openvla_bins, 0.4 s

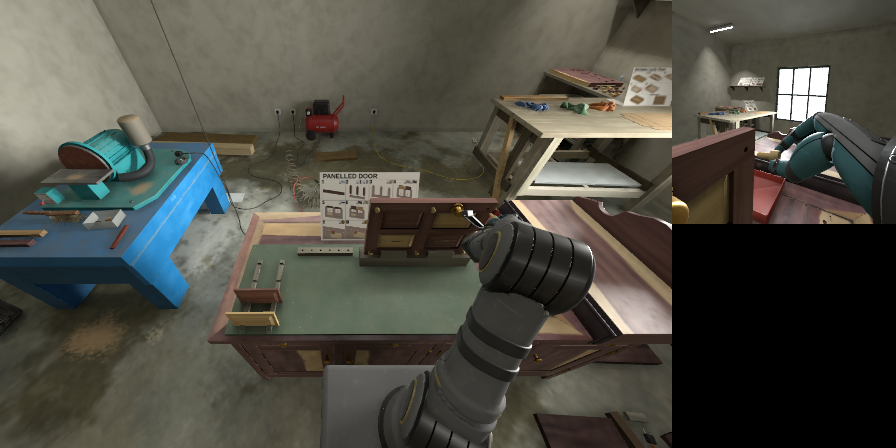R 488 -14 714, 27 -13 95, 91 -30 -30, 4, tips 11 27 104, 14 49 106, 5 38 53. Base. Head 0 45. Camera 806, 0 -71 -71

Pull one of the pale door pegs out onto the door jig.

128 128 128 128 128 128 0 128 126 129 128 130 128 128 128 128 128 128 128 128 128
